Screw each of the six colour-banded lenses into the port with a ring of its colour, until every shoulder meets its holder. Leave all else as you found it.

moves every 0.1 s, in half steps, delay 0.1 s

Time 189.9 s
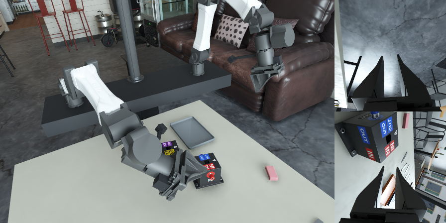C534 R514614345584553489554416498021 L580611437520594473558511581025

R509520497477488502500
R513518500490494501500
R511518502
hold
hold
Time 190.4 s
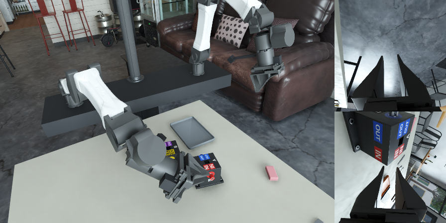C534 R516617345585552488553417514021 L580611437520594473558511581025

hold
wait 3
R515528507501500504500
R529540511
R529536509
R515524505503502503495
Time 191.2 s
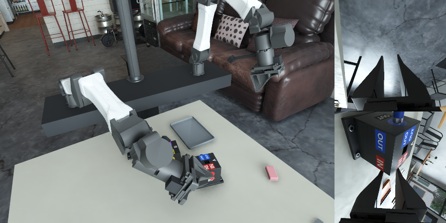C534 R520621346584552488554417515021 L580611437520594473558511581025

R501520504
R492526507505500507500
R487560524512498515500
R479596537519500525500
R478604535520500527500
R482606534519500525500
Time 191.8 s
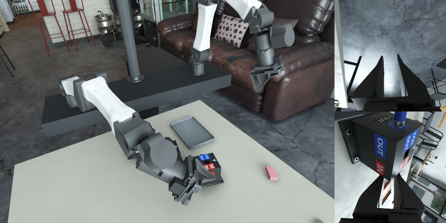C534 R521622346584553487555417514016 L580611437520594473558511581025

R487612534520500521500
R487620536520500521500
R488618534516500522500
R492604530513500519500
R505548521505500507500
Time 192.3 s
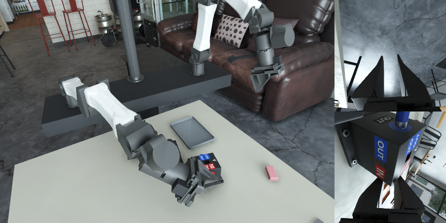C534 R523623345585551487552416516016 L580611437520594473558511581025

R521488512495498493500
R529450522495490487500
R536430536497484484500
R530438543500482489500
R523442543503482490500
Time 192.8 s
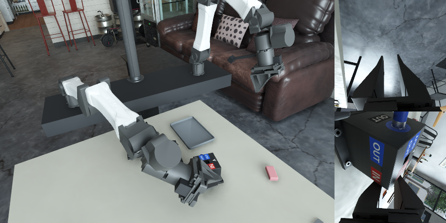C534 R525621345587547486549415519016 L580611437520594473558511581025

R518440547506484492500
R515442548509484495500
R513434549508482493500
R510436545510484492500
R493478530511492500500
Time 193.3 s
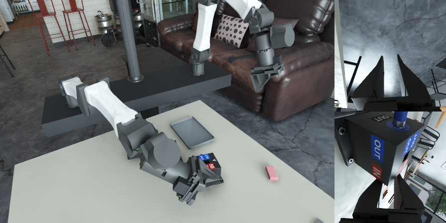C534 R523621346585551487552416517016 L580611437520594473558511581025

R479518514510500509500
R474558522516500516500
R474584535521500524500
R472594535524502526500
R472606535
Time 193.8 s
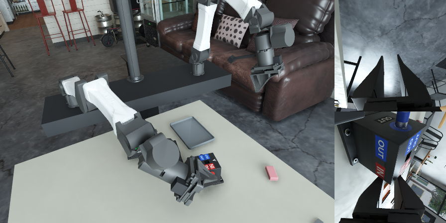C534 R522623346584553486554418516017 L580611437520594473558511581025

R476608536523500524500
R482608534522500520500
R485612535519500519500
R489600529516500516500
R502548518506498504500
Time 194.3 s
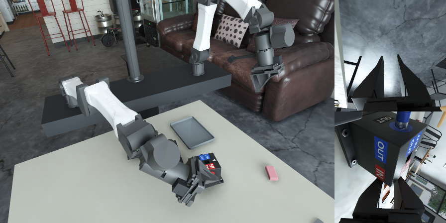C534 R524623345586550487552416517016 L580611437520594473558511581025

R516492509498496494500
R527460522496490489500
R531446540500484487500
R528448543502482489500
R523442543502482489500
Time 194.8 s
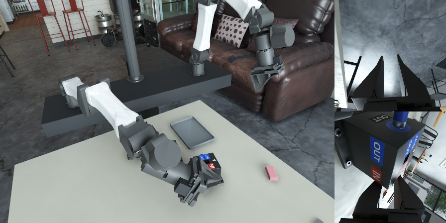C534 R525621346587547487549415519016 L580611437520594473558511581025

R520440546506482492500
R516436547506484492500
R513440549509484495500
R508442546511484494500
R496470525508492499500
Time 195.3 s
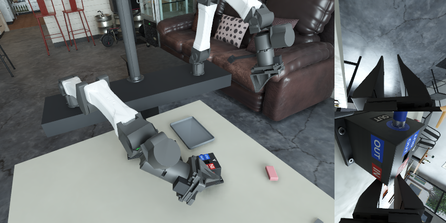C534 R523621346585550487552416518016 L580611437520594473558511581025

R478520510512500509500
R471558521517500517500
R471590538524500526500
R468598537524502527500
R470602536
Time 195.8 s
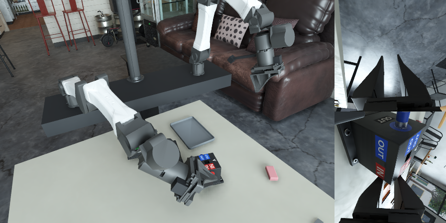C534 R522623346584552486554417516017 L580611437520594473558511581025

R476604534523500524500
R482608534522500520500
R485614535519500519500
R490606531517500517500
R507548519505500507500
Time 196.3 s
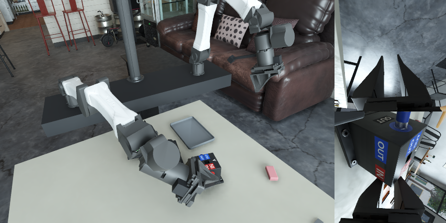C534 R523623345586550487552416516016 L580611437520594473558511581025

R522490514496498495500
R533458527496490489500
R538436542498484488500
R531440546501482491500
R523446549504482492500
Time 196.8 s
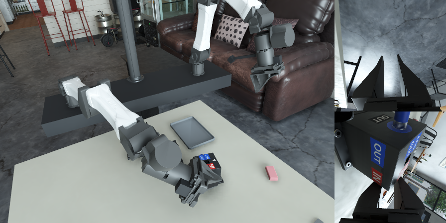C534 R526620345588546486548414520016 L580611437520594473558511581025

R517452554509484497500
R514444552511484496500
R511434551511482494500
R510438552511482494500
hold
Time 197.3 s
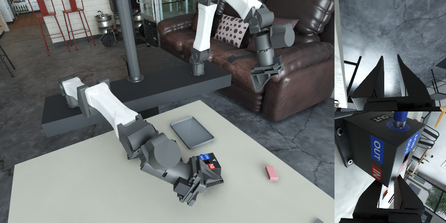C534 R524621345586549487551416518016 L580611437520594473558511581025

hold
hold
hold
R490460527508490497508
R465470508508500506500
R461444505515512505500
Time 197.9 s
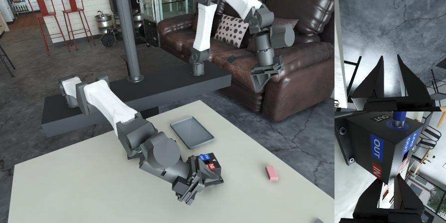C534 R522621345585551486553417517020 L580611437520594473558511581025

R473418503520522504500
R489406498527538505500
R506412494532552506500
R505442490539564508500
R504470494541564507500
